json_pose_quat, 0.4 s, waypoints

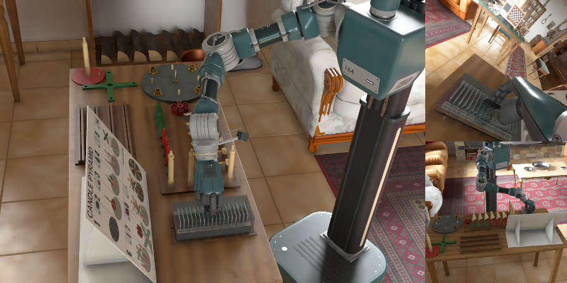R 589 -5 78, 0 2 -100, 46 89 2, 9, tips 15 34 124, 24 58 126, 7 59 125, -10 43 56, -22 42 51. Base. Camera 1256 806 1155, -49 -61 -63, -80 59 5
{"arm": {"position": [0.589, -0.005, 0.078], "rotation": [0.002, -0.239, -0.971, -0.009], "gripper": 0.009, "thumb": [0.015, 0.034, 0.124], "index": [0.024, 0.058, 0.126], "middle": [0.007, 0.059, 0.125], "ring": [-0.010, 0.043, 0.056], "little": [-0.022, 0.042, 0.051]}, "base": [0.000, 0.000, 0.000]}

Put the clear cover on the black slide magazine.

{"arm": {"position": [0.588, -0.005, 0.077], "gripper": 0.016, "thumb": [0.014, 0.031, 0.124], "index": [0.024, 0.060, 0.126], "middle": [0.007, 0.063, 0.125], "little": [-0.021, 0.041, 0.051]}}
